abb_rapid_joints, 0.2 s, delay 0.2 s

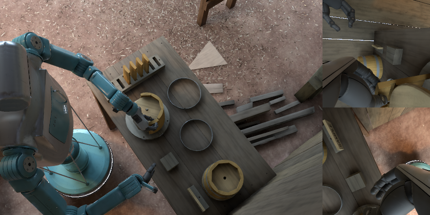R joints 29 40 -21 104 60 -86 156, 505 -230 231, 55 72 -42, -26 -33 -91, 29, tips 15 24 124, 21 69 125, 4 69 125. L joints 32 12 -50 95 9 -54 -29, 523 4 162, 63 19 -76, -31 95 -2, 10, tips 16 -34 125, 21 -59 126, 4 -59 125. Torso joints 427. Base. Camera 498 -487 1683, 4 35 -94, 100 -8 2
T_ROB_R: MoveAbsJ [28.7,40.1,-20.7,104.1,60.4,-86.0,156.0], vmax, fine, tool0;
T_ROB_R: g_MoveTo 29.5;
T_ROB_R: Set_thumb [15.1,24.3,124.1];
T_ROB_R: Set_index [21.3,68.8,125.3];
T_ROB_R: Set_middle [4.1,68.7,125.0];
T_ROB_L: MoveAbsJ [31.7,11.5,-50.2,94.9,9.0,-54.3,-29.1], vmax, fine, tool0;
T_ROB_L: g_MoveTo 10.2;
T_ROB_L: Set_thumb [15.9,-34.0,124.5];
T_ROB_L: Set_index [21.0,-59.4,125.7];
T_ROB_L: Set_middle [4.3,-59.1,125.0];
Set_torso [426.7];
Set_base [0.0,0.0,0.0];

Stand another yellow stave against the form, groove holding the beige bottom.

T_ROB_R: MoveAbsJ [28.7,40.1,-20.7,104.0,60.4,-86.0,156.0], vmax, fine, tool0;
T_ROB_R: g_MoveTo 29.6;
T_ROB_R: Set_thumb [15.1,23.8,124.6];
T_ROB_R: Set_index [21.6,69.3,125.2];
T_ROB_R: Set_middle [4.1,68.6,124.9];
T_ROB_L: MoveAbsJ [29.4,13.8,-49.1,96.6,9.4,-49.9,-28.4], vmax, fine, tool0;
T_ROB_L: g_MoveTo 0.0;
T_ROB_L: Set_thumb [17.3,-49.2,119.5];
T_ROB_L: Set_index [20.3,-48.5,121.8];
T_ROB_L: Set_middle [4.3,-54.5,123.0];
